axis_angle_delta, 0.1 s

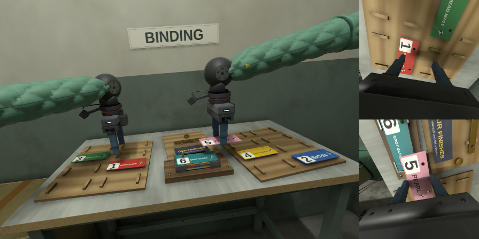R 642 -152 94, 0 -1 -100, 97 -23 0, 55. L 800 165 73, 0 0 -100, 96 -27 0, 69. Camera 201 147 331, 89 -33 -30, -37 -93 -7

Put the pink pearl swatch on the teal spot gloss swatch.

right position: -0.4 5.1 -0.3; rotation: 0.47 0.03 -0.88 0.8; gripper: 5.2
left position: 2.9 4.2 -0.8; rotation: 0.50 -0.41 -0.76 0.6
